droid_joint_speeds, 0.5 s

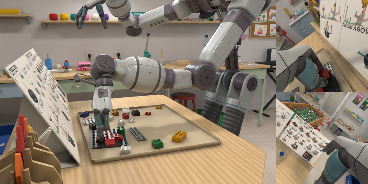R joints 66 57 -34 120 55 -94 43, 650 -301 428, 0 0 -100, 100 0 0, 119, tips 21 -14 152, 30 130 154, 6 130 155. L joints 46 0 -5 69 -34 -95 76, 805 286 39, 1 1 -100, -22 -98 -1, 13, tips 21 -34 153, 23 -79 155, 9 -56 79. Torso joints 544. Camera 1064 1140 390, -42 -88 -22, -90 43 -1

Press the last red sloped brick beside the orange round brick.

[0.01, -0.01, 0.00, -0.01, 0.00, 0.00, 0.00, 0.00, 0.000, 0.000, 0.000, 0.000, 0.000, 0.000, 0.000, 0.000, 0.000, 0.00, 0.00, 0.00, -0.06, 0.00, 0.05, 0.03, 1.00, 0.000, 0.000, 0.000, 0.000, 0.000, 0.000, 0.000, 0.000, 0.000, -0.001]
